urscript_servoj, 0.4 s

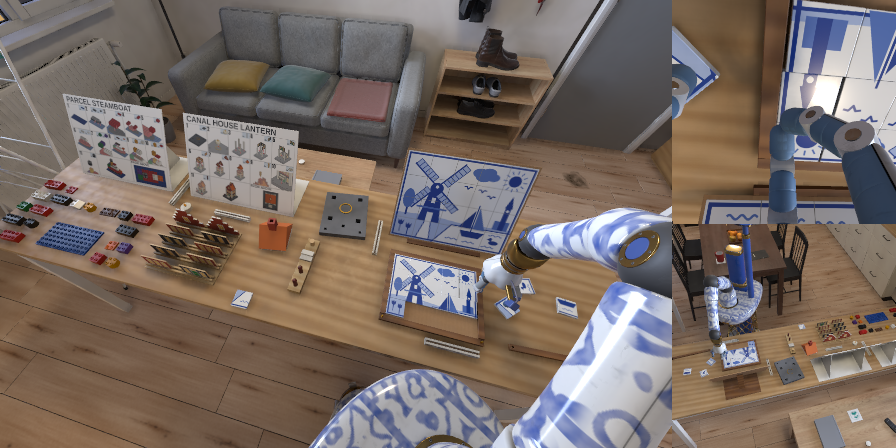R joints -11 42 5 104 -2 34 -80, 506 130 62, 0 4 -100, -11 99 4, 40, tips 0 -71 146, 6 2 146, -6 2 146. Torso joints 534. Base. Head 45 54. Camera -8 203 789, 42 42 -81, 71 -71 0
servoj([-0.1850, 0.7312, 0.0953, 1.8187, -0.0354, 0.5873, -1.3939])
rq_move(182)
set_thumb([0.000, -0.071, 0.146])
set_index([0.006, 0.002, 0.146])
set_middle([-0.006, 0.002, 0.146])
set_torso([0.534])
set_base([0.000, 0.000, 0.0000])
set_head([0.7853, 0.9359])

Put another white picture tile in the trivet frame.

servoj([0.0231, 0.8855, 0.1964, 1.5282, -0.2328, 0.7476, -1.9433])
rq_move(209)
set_index([0.003, 0.002, 0.145])
set_middle([-0.002, 0.001, 0.144])
set_base([0.000, 0.000, -0.0001])
